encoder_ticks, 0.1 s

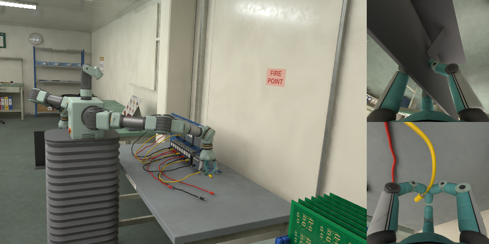R joints 92 36 -112 48 125 -90 26, 635 -413 53, 3 -12 -99, 98 20 0, 5, tips 0 -12 132, 9 7 131, -6 6 133. L joints 78 147 -107 113 -123 67 -135, -64 676 52, -2 26 -97, 3 -97 -26, 0, tips 0 7 147, 5 -6 146, -4 -6 145. Torso joints 376. Base. Camera -199 -1841 650, 41 89 -18, 91 -41 6
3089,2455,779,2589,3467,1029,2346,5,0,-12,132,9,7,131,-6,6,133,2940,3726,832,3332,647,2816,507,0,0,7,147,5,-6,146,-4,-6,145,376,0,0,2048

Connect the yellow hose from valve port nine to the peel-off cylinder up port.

3093,2453,777,2595,3467,1027,2355,0,0,-8,130,8,4,129,-3,2,129,2940,3721,834,3322,654,2817,500,58,0,-31,114,-35,20,97,34,20,99,377,0,-1,2048
